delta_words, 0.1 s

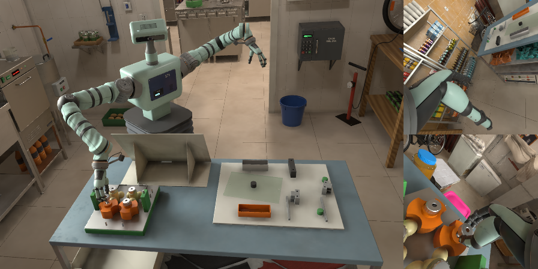R -467 878 992, 0 100 0, -13 0 -99, 22, tips 13 21 105, 20 56 106, 5 55 105. L 256 673 1804, 0 100 0, -69 0 72, 81, tips 13 10 103, 18 -89 104, 3 -89 105. Base. Camera 1003, -5 53 85, 100 9 0

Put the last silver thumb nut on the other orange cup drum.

R right 0 tipaway 0 close 14t501512497i499493498m500496498 L right 0t500500500 B500500500
